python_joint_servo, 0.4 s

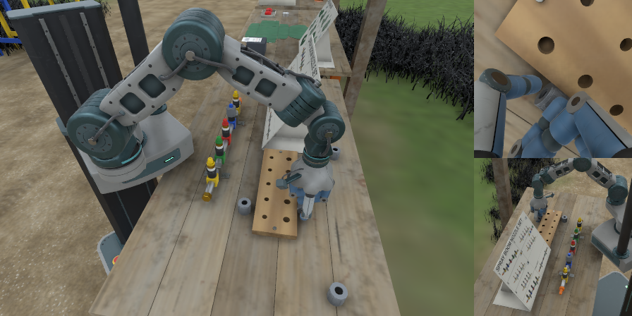R joints 13 -63 45 85 0 51 -80, 512 312 24, 0 0 -100, -64 77 0, 45, tips 0 -32 158, -23 0 98, 0 32 157, 12 0 135. Torso joints 587. Base. Camera 776 -108 588, -61 46 -65, 61 79 -2
arm.servo_j([0.220, -1.093, 0.780, 1.479, -0.005, 0.886, -1.391])
arm.gripper.move(0.045)
arm.move_thumb(0.000, -0.032, 0.158)
arm.move_index(-0.023, 0.000, 0.098)
arm.move_middle(0.000, 0.032, 0.157)
arm.move_ring(0.012, 0.000, 0.135)
torso.move(0.587)
base.move(0.000, 0.000, 0.000)

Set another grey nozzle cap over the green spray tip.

arm.gripper.move(0.031)
arm.move_thumb(0.000, -0.023, 0.157)
arm.move_index(-0.024, 0.000, 0.099)
arm.move_middle(0.000, 0.028, 0.159)
arm.move_ring(0.016, 0.000, 0.132)
